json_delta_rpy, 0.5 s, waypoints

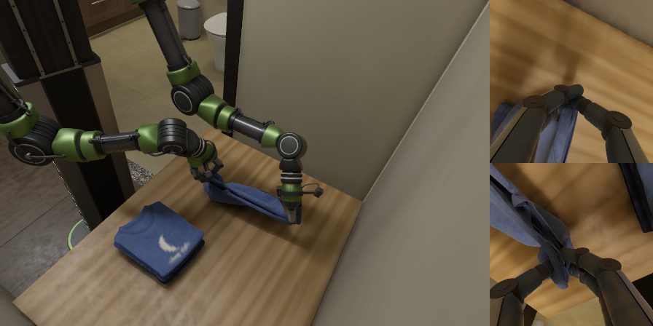R 384 195 127, -2 11 -99, -33 -94 -10, 1, tips 0 -22 143, 12 -6 143, -12 -2 145. L 673 309 109, 28 8 -96, 54 -84 9, 0, tips 0 2 143, 12 6 143, -12 -6 147. Base. Camera 895 -209 903, -45 52 -73, 68 72 9

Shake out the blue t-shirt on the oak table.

{"right": {"position": {"x": 17.6, "y": -10.2, "z": -55.7}, "rotation": {"roll": -2.6, "pitch": 0.5, "yaw": -3.1}, "grip": 0.00, "thumb": {"thumb_x": 0.0, "thumb_y": 28.7, "thumb_z": -13.9}, "index": {"index_x": 0.0, "index_y": -18.3, "index_z": -12.3}, "middle": {"middle_x": 0.0, "middle_y": -22.1, "middle_z": -14.4}}, "left": {"position": {"x": 31.7, "y": -42.8, "z": -44.2}, "rotation": {"roll": 0.7, "pitch": -1.7, "yaw": -1.7}, "thumb": {"thumb_x": 0.0, "thumb_y": -29.6, "thumb_z": -21.6}, "index": {"index_x": 0.0, "index_y": 19.4, "index_z": -13.6}, "middle": {"middle_x": 0.0, "middle_y": 30.5, "middle_z": -17.7}}}
